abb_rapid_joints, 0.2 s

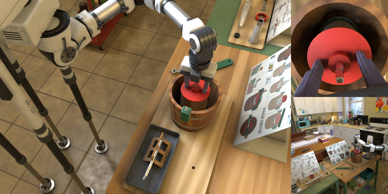R joints -56 98 84 108 81 92 50, 713 11 192, 0 -1 -100, 97 -22 0, 56. Torso joints 681. Camera 687 -621 987, -15 57 -81, 98 18 -5
MoveAbsJ [-56.4,97.7,84.5,108.4,80.8,92.4,50.3], vmax, fine, tool0;
g_MoveTo 55.9;
Set_torso [680.9];

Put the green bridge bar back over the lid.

MoveAbsJ [-56.2,99.8,81.8,107.3,78.0,94.4,50.7], vmax, fine, tool0;
